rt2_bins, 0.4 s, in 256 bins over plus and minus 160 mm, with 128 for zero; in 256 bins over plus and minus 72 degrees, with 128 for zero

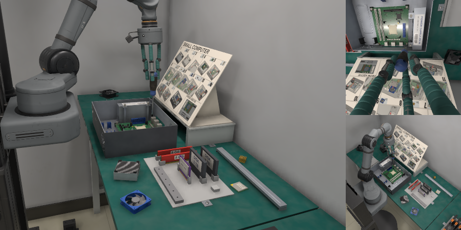R 480 230 215, 5 -11 -99, -65 75 -11, 35. Base. Camera 102 -894 491, 37 86 -35, 93 -37 5

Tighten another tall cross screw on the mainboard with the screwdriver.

0 127 126 128 127 128 215 255 128 128 128
